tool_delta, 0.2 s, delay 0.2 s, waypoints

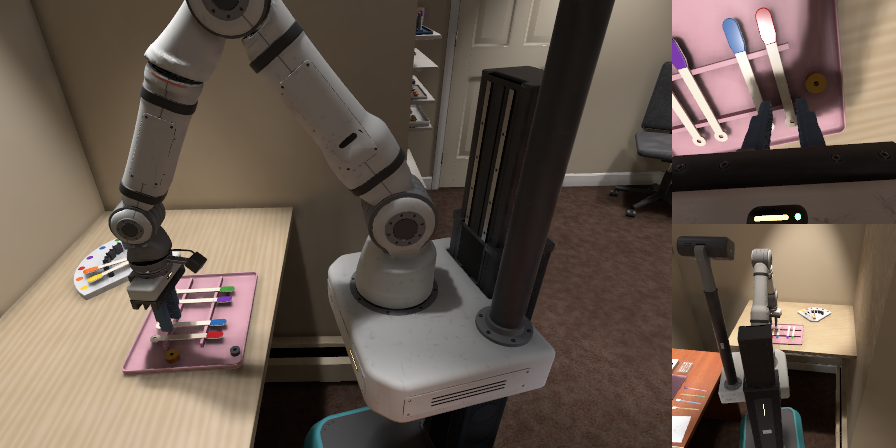R -329 549 578, 1 100 0, -11 0 -99, 24. Base. Camera 615, -1 51 86, 100 2 0

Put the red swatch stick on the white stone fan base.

R500501503500500500500 B500500501
